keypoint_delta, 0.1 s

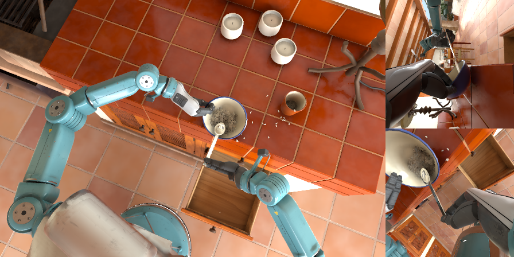R 42 891 131, -94 10 34, 14 99 9, 0, tips 19 38 124, 18 52 126, 5 47 123. L 43 901 321, 70 67 23, -51 25 82, 0, tips 16 -42 123, 18 -56 124, 4 -56 124. Camera 1857, -1 97 26, 100 1 0

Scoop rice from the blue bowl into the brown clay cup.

R500492500t497518493i502487495m499498499 L500500500500500500500499500t503473487i502516493m501513492
